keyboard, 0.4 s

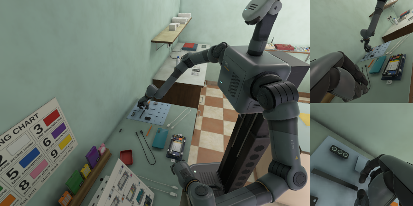R -110 841 1043, 13 99 -4, -85 13 51, 4, tips 17 32 107, 25 61 109, 6 44 75, -13 40 67. L 99 706 409, -10 90 43, 39 43 -82, 0, tips 16 -41 123, 24 -52 125, 6 -51 124, -13 -52 121. Base. Camera 1687, -2 60 80, 100 3 0

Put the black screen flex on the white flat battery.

R> a1 f12
